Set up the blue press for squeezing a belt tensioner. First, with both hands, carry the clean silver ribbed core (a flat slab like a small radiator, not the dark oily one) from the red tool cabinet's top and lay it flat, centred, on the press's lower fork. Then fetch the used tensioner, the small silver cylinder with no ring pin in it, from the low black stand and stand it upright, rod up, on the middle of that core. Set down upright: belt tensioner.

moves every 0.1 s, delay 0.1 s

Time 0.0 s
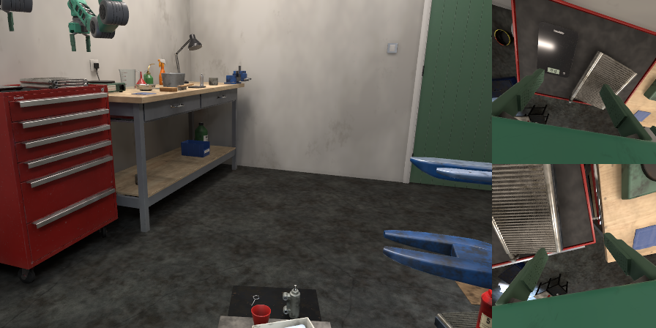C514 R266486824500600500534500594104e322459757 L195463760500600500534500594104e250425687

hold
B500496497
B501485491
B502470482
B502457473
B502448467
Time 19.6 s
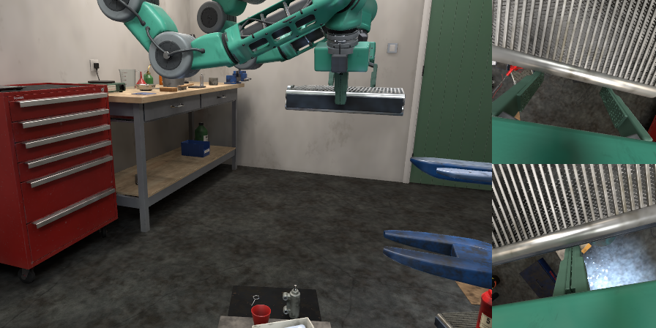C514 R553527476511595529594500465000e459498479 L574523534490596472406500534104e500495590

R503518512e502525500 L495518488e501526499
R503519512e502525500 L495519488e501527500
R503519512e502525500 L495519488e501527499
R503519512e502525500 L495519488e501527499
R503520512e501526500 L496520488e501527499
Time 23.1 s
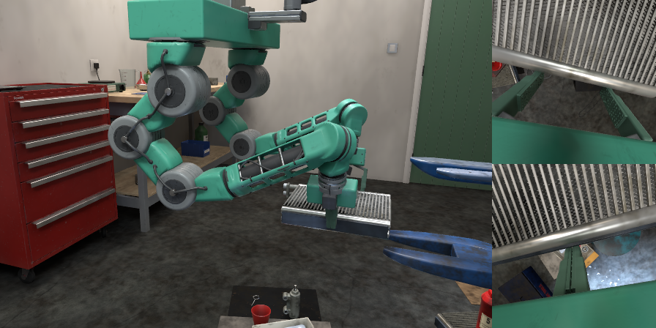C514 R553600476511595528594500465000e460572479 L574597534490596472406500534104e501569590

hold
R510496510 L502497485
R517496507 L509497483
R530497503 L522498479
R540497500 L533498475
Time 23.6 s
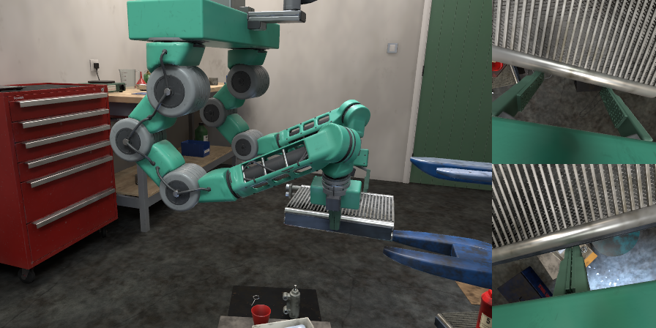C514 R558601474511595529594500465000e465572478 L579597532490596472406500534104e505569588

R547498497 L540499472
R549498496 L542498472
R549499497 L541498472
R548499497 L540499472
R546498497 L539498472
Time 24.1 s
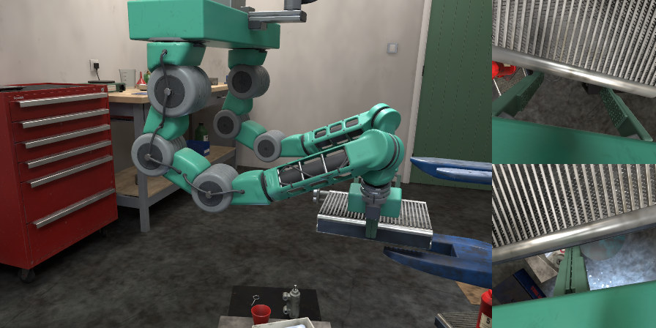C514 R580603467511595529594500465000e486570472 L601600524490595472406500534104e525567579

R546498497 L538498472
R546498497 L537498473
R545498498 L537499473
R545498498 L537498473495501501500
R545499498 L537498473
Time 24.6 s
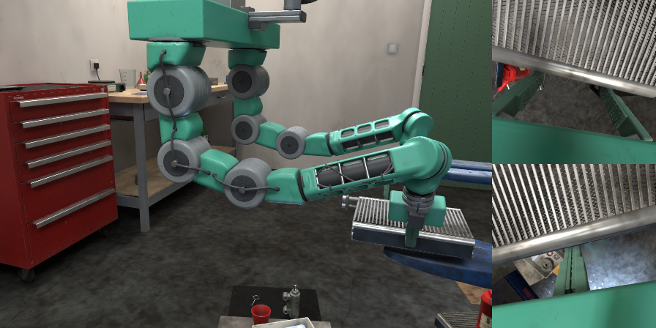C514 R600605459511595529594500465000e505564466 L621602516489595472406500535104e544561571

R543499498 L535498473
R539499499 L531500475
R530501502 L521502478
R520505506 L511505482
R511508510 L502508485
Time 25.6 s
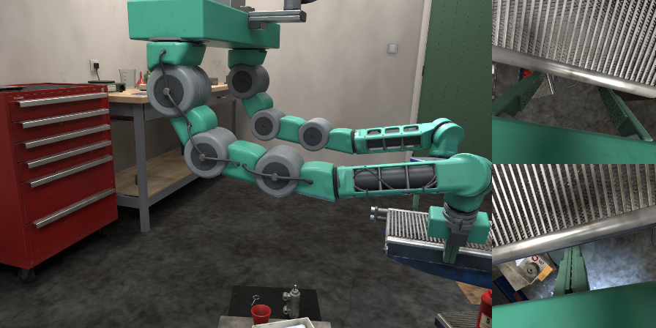C514 R616611453512595530594499465000e519556461 L637608510490595471406501534104e557554566

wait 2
R501502510 L495501491
R500502507 L496500494
R498502501 L498500500
R495500494 L501498507
R493493486 L503491515
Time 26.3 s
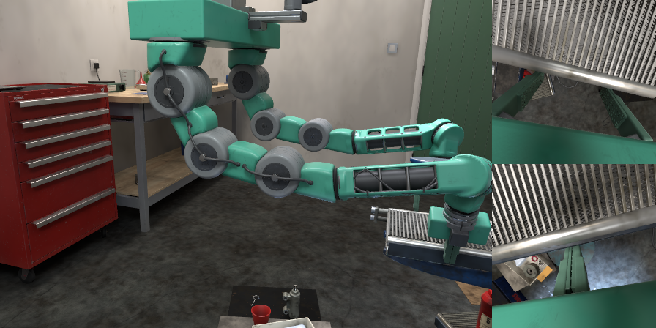C514 R616611453512594532594500465000e518557461 L637608510489594469406500535104e557555567

R491483481 L505483520
R486476483 L501481522501504499500
R477476486 L493486524503508497461
R460484491 L477503529506516494500
R444493496 L464519533508523492500
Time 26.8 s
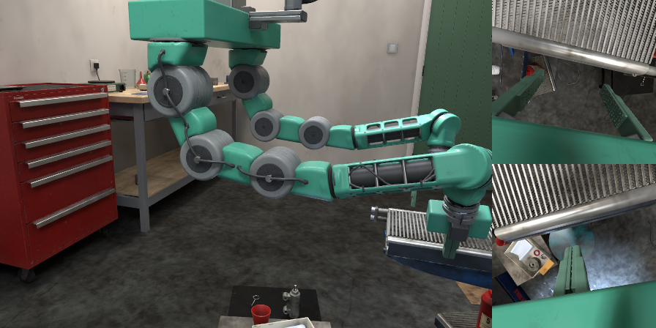C514 R609602445513594532594499465000e511559459 L637601521489595471409503542104e553556571

R434500500 L455530536510529492500
R432502502 L453532537512531492500
R434501501 L454532537514532493500
R436501501500500501540 L455531536516532494500
R436501501500500501540 L455531535517533496500
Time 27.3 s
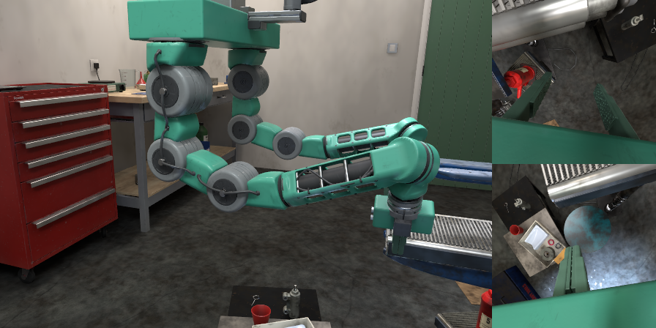C514 R577601445513594532594499465000e485569467 L616615539495600494441501581067e530567578

R438502501500500501540 L455529533518533498500
R450501501500499501540 L457528531519533500500
R466501501500499501540 L460525527519532500500
R484501500500499501540 L464523522520531501500
R494501499501500501540 L467521518522530502500
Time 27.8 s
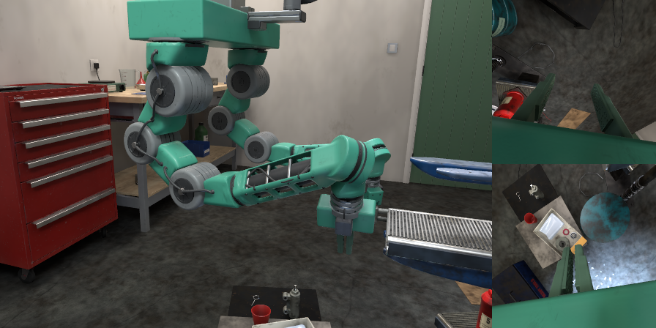C514 R552601446512594532594499465015e468570474 L594629555504596526494474596065e508570586

R499501499501500501540 L469520513523529503500
R500500500500500500540 L470519510523528503500
R500500500499500500540 L471519506524528503500
R500500501500500500540 L472518504524528503500
R500500500500500500540 L474517501523528504500
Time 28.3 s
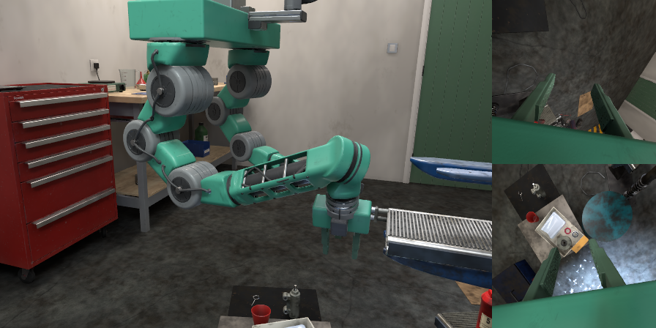C514 R551601446512594532594500465060e468569474 L579638560521580557539440570065e500570591

R501500500500500500540 L476516499523528504500
L477515496523529504500
R500500500 L477515495523529504500
L477515493522529504500
L478516492521529505500
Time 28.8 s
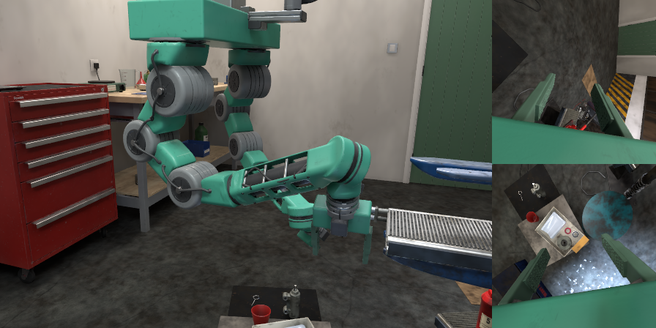C514 R552601446512594532594500465104e468569474 L567646559549556567565426514065e499571595

L478516491521529505500
L478517490521529504500
L478518489521529504500
L478518487521530504500
L478519486521530504500
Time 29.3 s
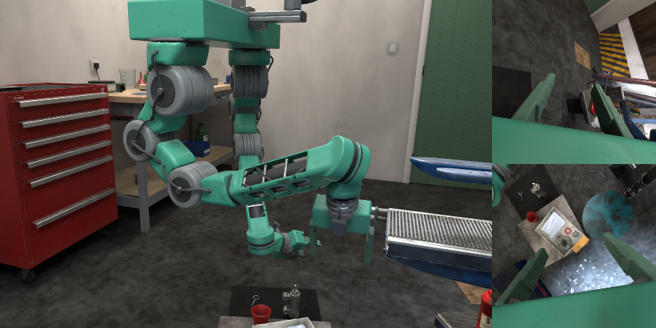C514 R552601446512594532594500465104e468569474 L555655554578537551561437453065e501573596

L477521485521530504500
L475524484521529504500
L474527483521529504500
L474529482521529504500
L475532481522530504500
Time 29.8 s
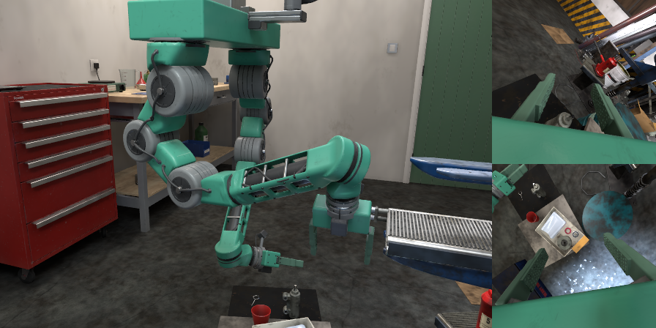C514 R552601446512594532594500465104e468569474 L543666546594528518527466410065e503577594

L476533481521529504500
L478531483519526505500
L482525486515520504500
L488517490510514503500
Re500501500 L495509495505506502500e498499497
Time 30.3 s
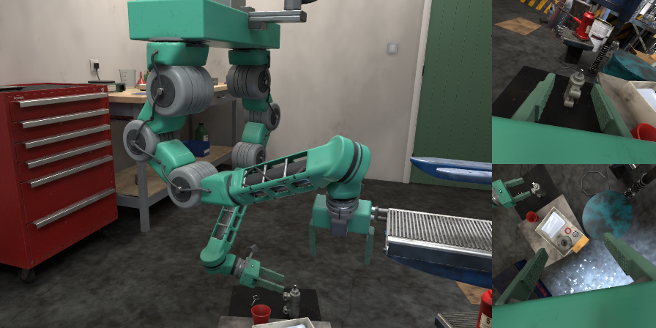C514 R552601446512594532594500465104e468569474 L532680538594532486486498401065e502581591

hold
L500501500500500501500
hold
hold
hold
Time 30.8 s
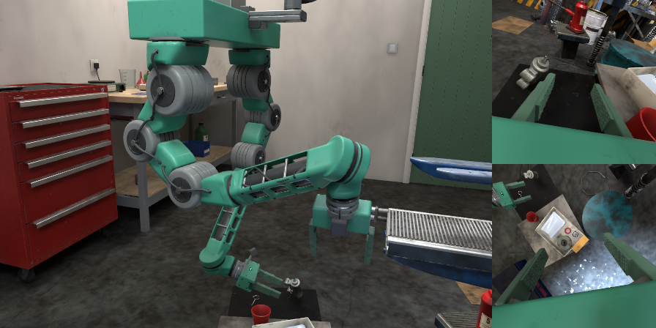C514 R552601446512594532594500465104e468570474 L531682537592534483482500402065e502581590

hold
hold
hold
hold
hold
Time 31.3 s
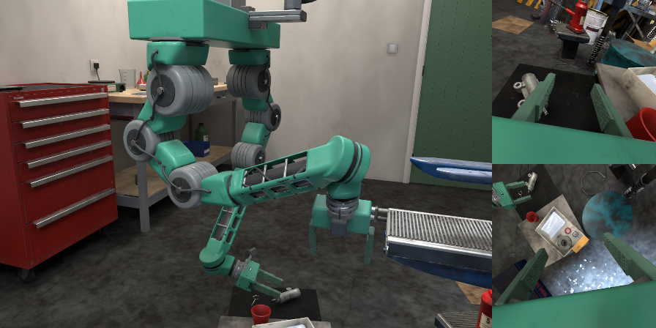C514 R552601446512594532594500465104e468570474 L531682537592534483482500402065e502581590

hold
L499498501498496502521
L499497502495491505500
L497495503489483509500
L496493505485477512500
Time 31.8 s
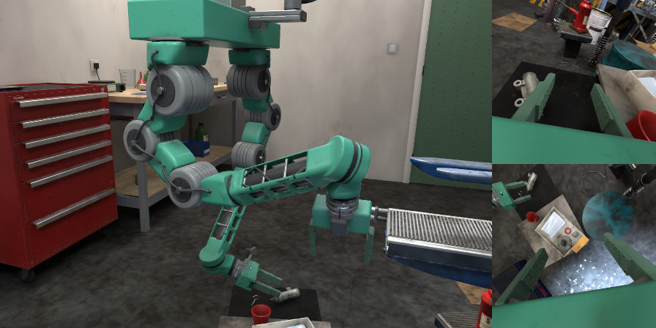C514 R552601446512594532594500465104e468570474 L531681538592538489490494401066e502579591

L494491505480474514500
L493490506477474513500
L493490506474473509500
L493491506474473506500
L494493505474472502500
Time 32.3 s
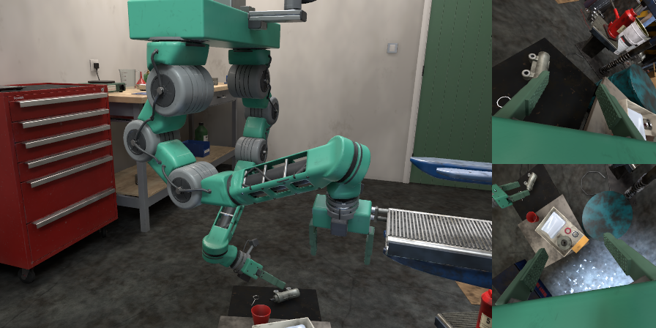C514 R552601446512594532594500465104e468570474 L528676541582557510537461416086e505576598

L496495505475471500500
L498498505476470498500
L499499506477469498500
L500501507477468498500
L500502506477468498500
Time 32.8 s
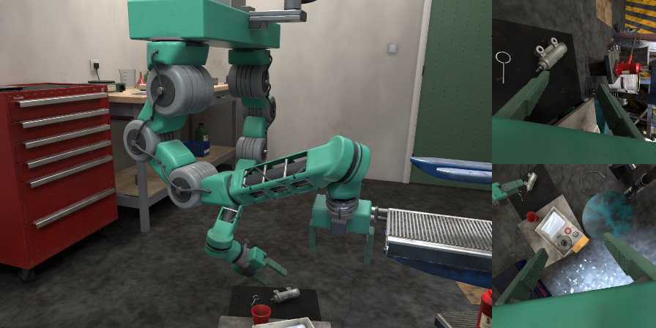C514 R552601446512594532594500465104e468570474 L526675543573564525569434468086e505577600

L501504506478468497500
L501505505478469497500
L501505504478469497500
L501506505478469497500
L501507506478468498500
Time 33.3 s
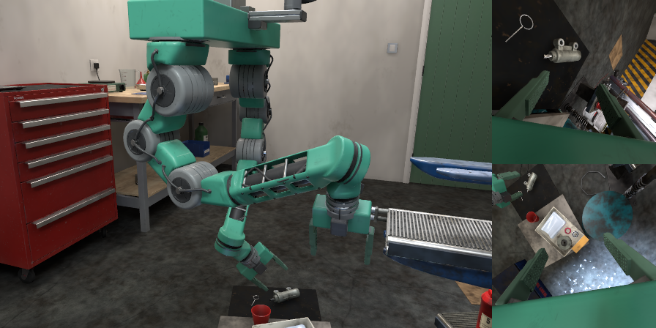C514 R552601446512594532594500465104e468570474 L527677546559573534565432534086e504579603

L502508505478467498500
L502507504478468497500
L502508505478468497500
L501509506479468498500
L501510507479468498500
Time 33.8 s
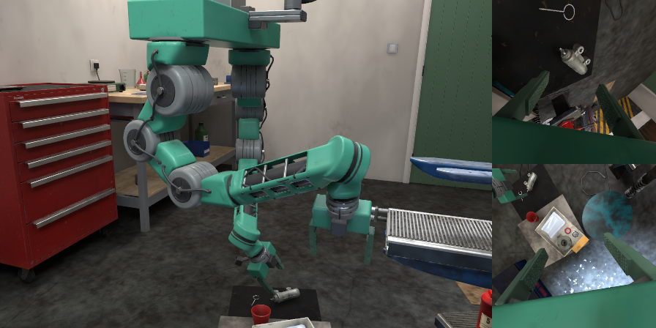C514 R552601446512594532594500465104e468570474 L528681548542585532528454584086e501580611

L501512508479467498500
L500514510479467498500
Re497491502 L499515511479469499500e487501526
L499515512480471500500e484500526
L499511509484478501500e486498519
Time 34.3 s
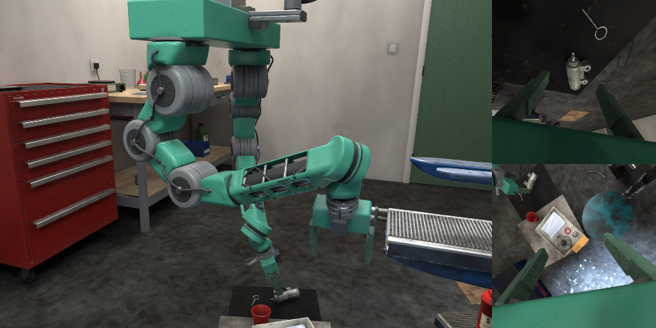C514 R552601446512594532594500465104e467567475 L528687553529594519475488596086e495579622

L499508506489485501500e489497512
Re500500500 L500504502495493500500e494500507
hold
L500500499500500500500
L500500500
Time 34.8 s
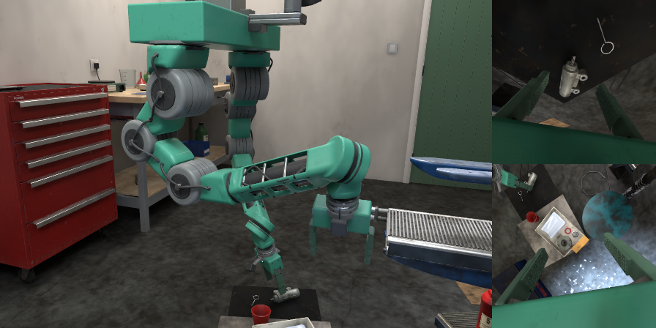C514 R552601446512594532594500465104e467568475 L528690555525596512457500590086e493579626

hold
L501503501500500500492
L502508502
L504515503
L506521504
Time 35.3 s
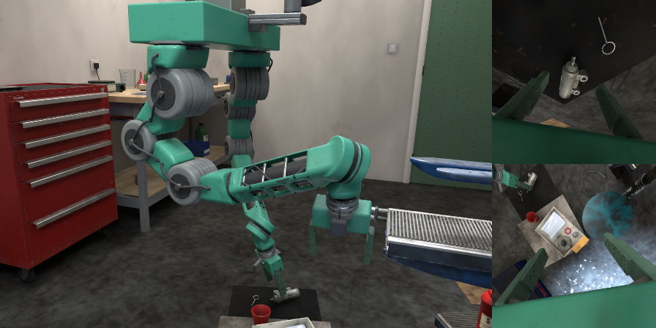C514 R552601446512594532594500465104e467568475 L528693556525596512457500590085e492580624

L506524503
L506523504
L505518503
L504514502
L503511501
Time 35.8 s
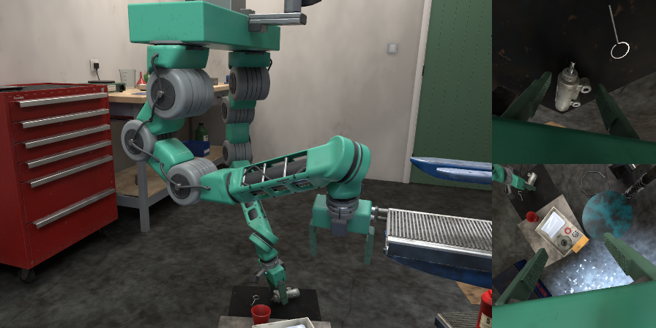C514 R552601446512594532594500465104e467568475 L531703557525596512457500590078e491584620

L502508501
L501505501500499500500
hold
hold
hold
L500503501500500500490
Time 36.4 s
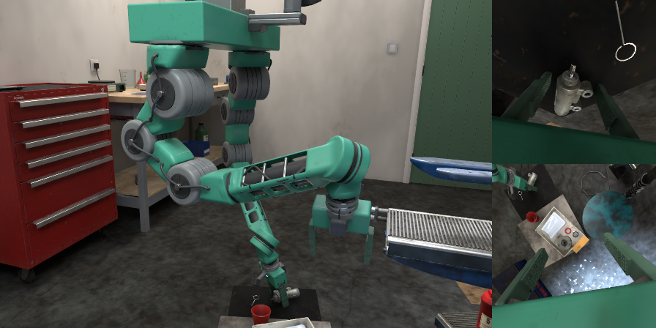C514 R551601446512594532594500465104e467568475 L532705558525596512457500590077e491584619

L500503501500500500490
L500503501500500500490
hold
L501503501500500500490
L501502500500500500460
L501501500500500500490
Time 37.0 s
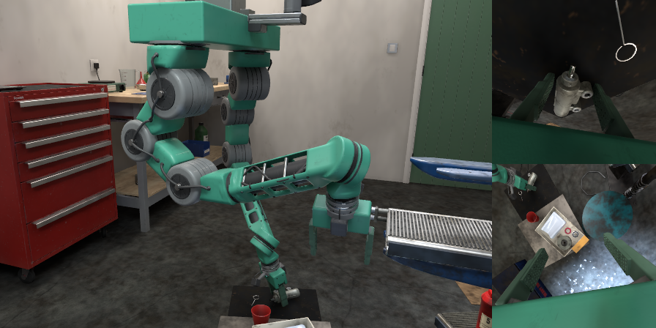C514 R551601446512594532594500465104e467568475 L532706558525596512457500590067e490584619

L501501500500500500490
L500501500500500500460
L500500500500500499490
L500500500500500500490
L500500500500500500490
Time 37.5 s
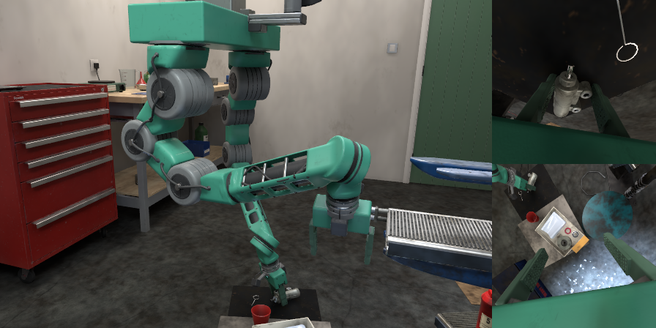C514 R552601446512594532594500465104e467568475 L532706558525596512457500590059e491584618

hold
hold
L500498500
L500496500
L500491500
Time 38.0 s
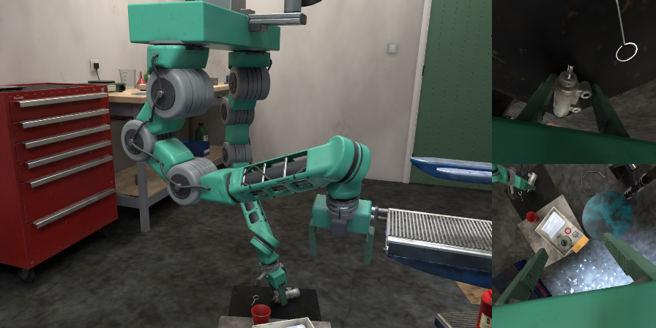C514 R552601446512594532594500465104e467568475 L532705558525596512457500590059e490584619

L500485500
L500479500
L500474500
L501474499
L501480500
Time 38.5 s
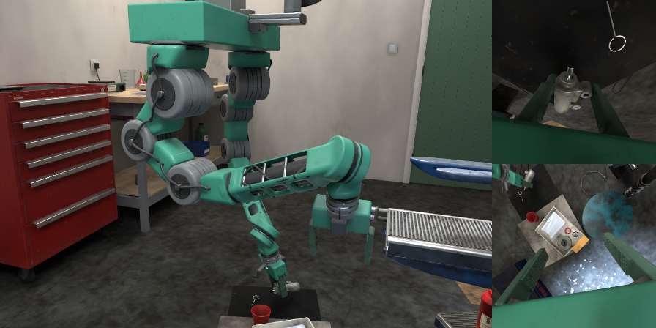C514 R552601446512594532594500465104e467568475 L532695558525596511457500590059e489581623

L501487500
hold
hold
hold
L503497496502504500500
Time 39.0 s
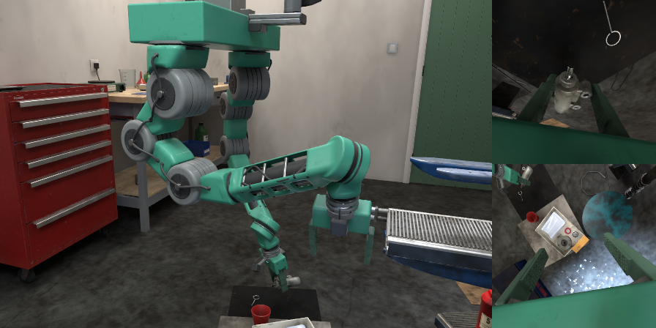C514 R552601446512594532594500465104e467568475 L532692558525596512457500590059e488579625

L507493492503510501500
L513488484505518501500
L518484479507525501500
L520480476507530501500
L520479476507532501500
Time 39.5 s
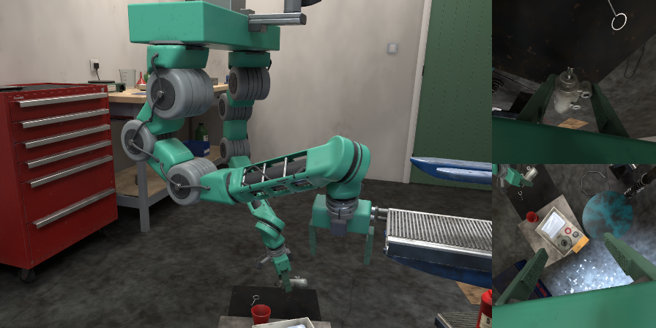C514 R552601446512594532594500465104e467568475 L538686550527596512489491599059e489581619

L520477478507534500500
L520476478507534499500
L520474478507534498500
L519474478507533497500
L519473479508533496500
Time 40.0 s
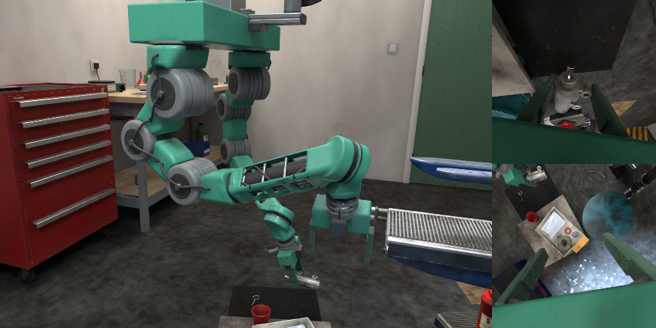C514 R552601446512594532594500465104e467568475 L548674539533594506545479587059e490580615

L519472480509533496500
L519470480510533495500
L518470480510532494500
L517469480511532493500
L517468480511531493500
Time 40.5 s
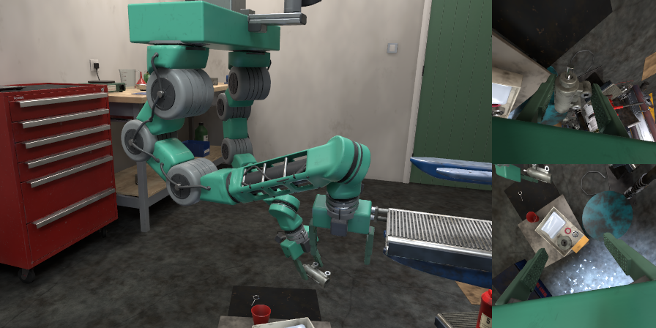C514 R552601446512594532594500465104e467568475 L557660529543590500581461545059e491579612

L517467480512531492500
L517467480513530491500
L517466481514530491500
L516464481514529490500
L515463481515529489500
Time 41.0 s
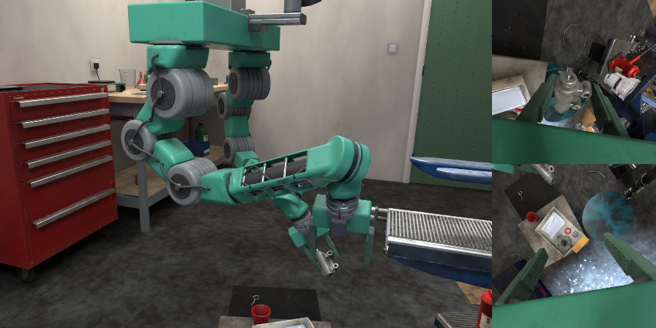C514 R552601446512594532594500465104e467568475 L565643519555583494583445489059e493577609

L514463482516528488500
L514461482517527488500
L513460482517526488500
L513459481518526487500
L512458482518526486500
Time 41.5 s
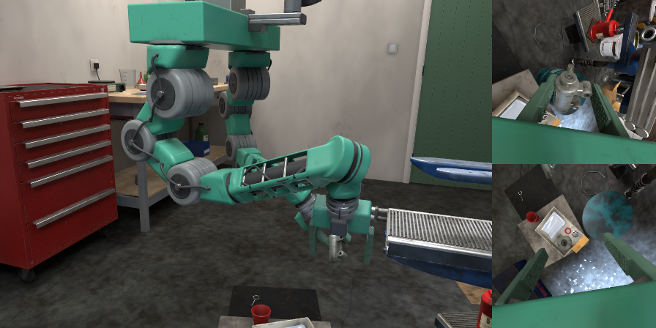C514 R552601446512594532594500465104e467568475 L572624510567573488553441438059e495575605

L511457483519525485500
L510456485520523485500
L509455486521522485500
L509453486521522484500
L507454488521521483500
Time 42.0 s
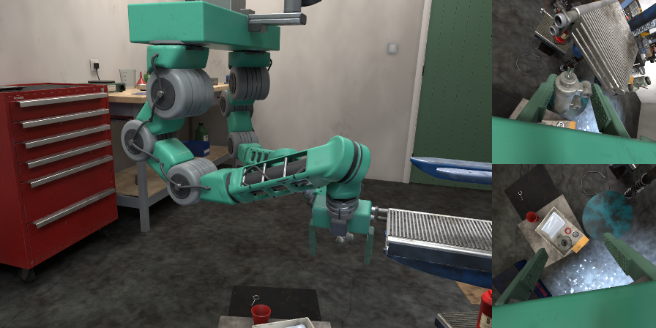C514 R552601446512594532594500465104e467568475 L577601502579559481507461408059e497572603

L506454490521520483500
L504456492519519483500
L503460494517518484500
L502470496513515487500
L502480498509510491500
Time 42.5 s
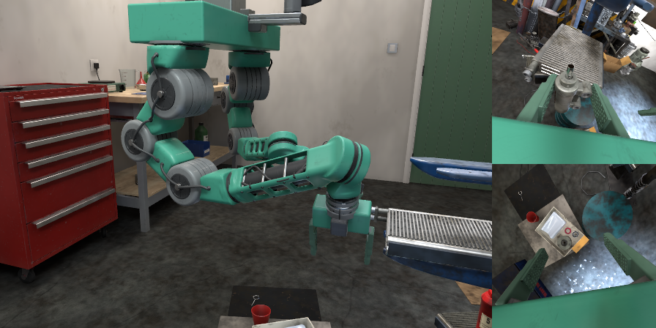C514 R552601446512594532594500465104e467568475 L579581498585543471470495405059e496568606

L501490499505505495500
hold
hold
hold
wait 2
Re500499500 L507500497e500508495
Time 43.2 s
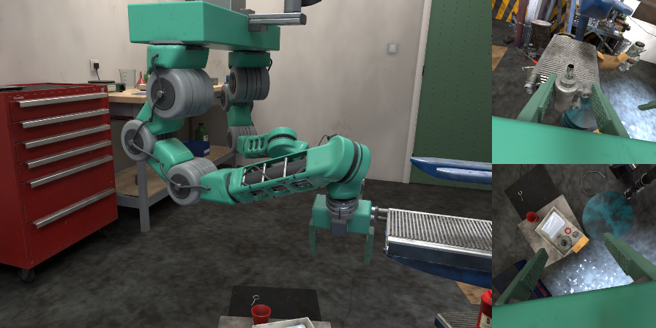C514 R552601446512594532594500465104e467568475 L579579498586541469466500406059e496568607

Re500498500 L516500494500501499500e501511489
L529500489499501498500e503507481
L539499486499500498500e506504474
L546500483499500498500
L548501483499500498500
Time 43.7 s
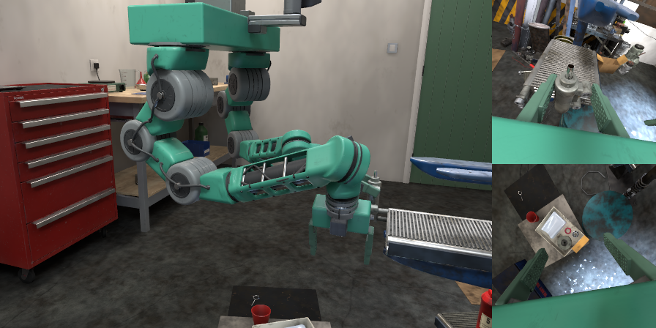C514 R551602446512594532594500465104e467567475 L594579492587539468465500406059e498571596

L545500484
L542501485
L540501486
L539502486
L536502487
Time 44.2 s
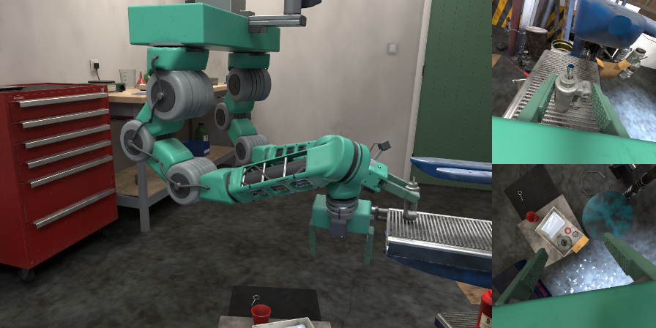C514 R551601446512594532594500465104e467567475 L615580485587537468465500406059e507572581

L531502488
L525503491
L519503493
L513505495
L508505497
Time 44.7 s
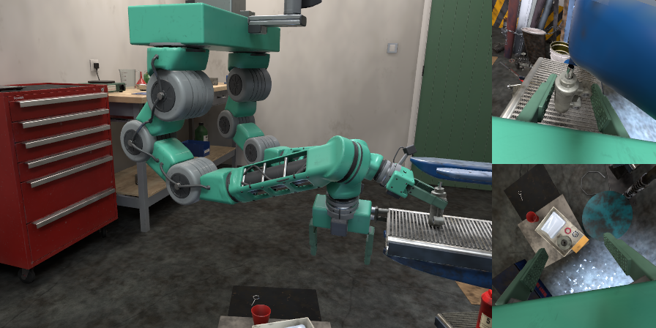C514 R552601446512594532594500465104e467567475 L627582480587538468465500406059e514571574

L504505498
L501505500
hold
hold
L500502500500500500516
L500501500500500500540
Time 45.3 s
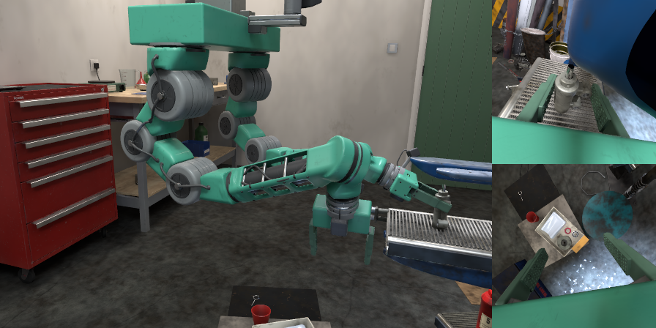C514 R552601446512594532594500465104e467567475 L628583479587537468465500406059e514571573

L500500500500500500540
L500500500500500501540
L500500500500500500540
L501499501500500500538
hold
hold
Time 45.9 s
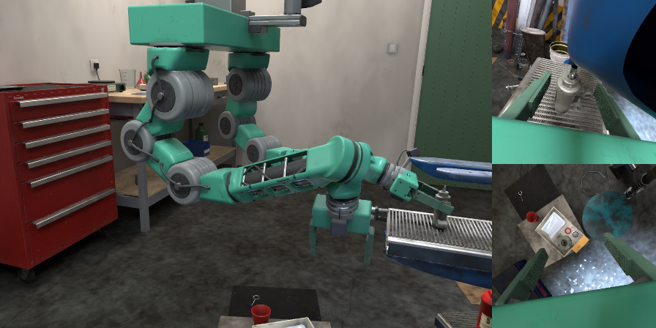C514 R552601446512594532594500465104e467567475 L628584480587537468465500406087e514571573

hold
hold
hold
L499500500
L495500501
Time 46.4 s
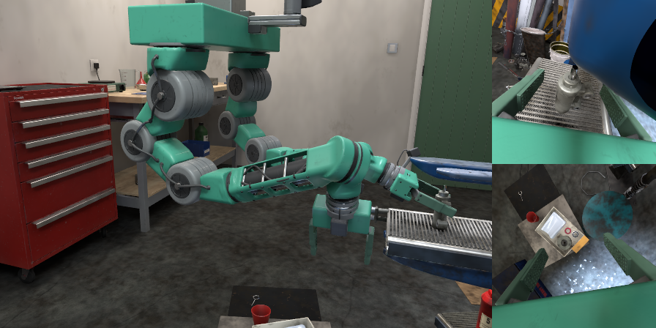C514 R552601446512594532594500465104e467567475 L628583480587537468465500406104e514571573

L490499503
L482499506
L475499509
L469498512
L465498513
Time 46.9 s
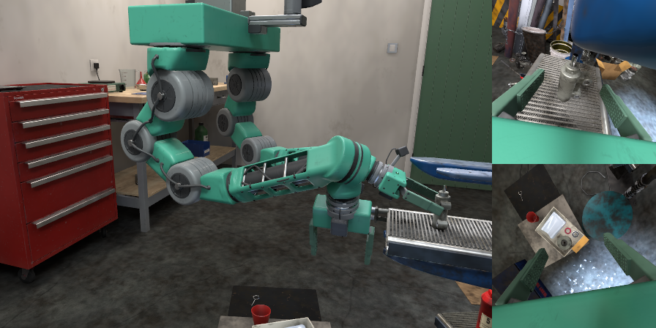C514 R552601446512594532594500465104e467567475 L619583483587538468465500406104e509572580

L459498515
L453498517
L449499518
L448499519
L450499518
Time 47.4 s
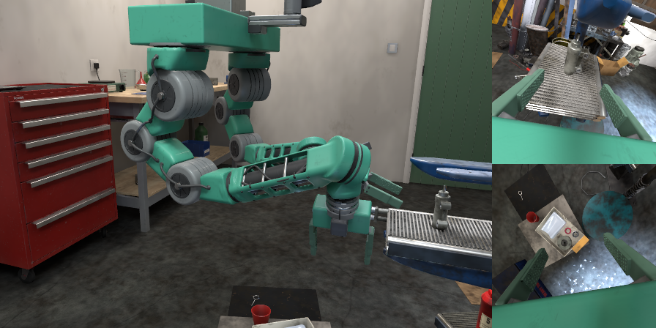C514 R551601446512594532594500465104e467567475 L595582492587538468465500406104e498572596

L454499517
L464499513
L476499509
L488500504
hold
